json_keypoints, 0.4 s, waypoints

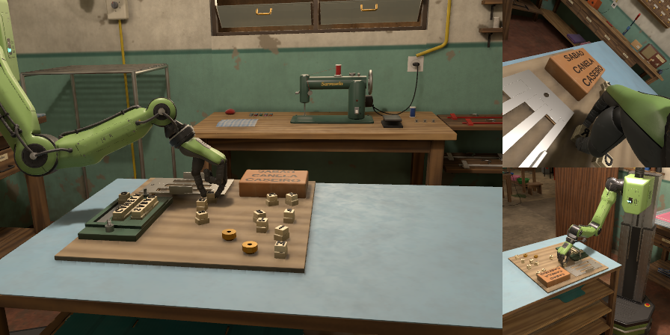R 583 -271 35, -2 -7 -100, 97 -24 -1, 8, tips 15 30 124, 15 62 125, 6 44 71, -10 40 63. Base. Camera 431 -1369 407, 21 94 -27, 97 -23 -3
{"arm": {"points": [585.7, -261.9, 154.8, 569.1, -267.2, 35.2, 596.6, -274.1, 35.1], "thumb": [15.2, 29.7, 124.2], "index": [15.4, 61.7, 125.1], "middle": [5.9, 44.2, 71.3], "ring": [-9.6, 40.4, 62.9]}, "base": [0.0, 0.0, 0.000]}

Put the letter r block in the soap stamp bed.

{"arm": {"points": [576.7, -262.6, 191.0, 562.3, -268.1, 71.4, 585.7, -274.1, 71.3], "thumb": [15.0, 32.9, 124.4], "index": [15.5, 58.7, 124.3], "middle": [5.8, 44.0, 71.0], "ring": [-9.6, 40.4, 62.8]}}
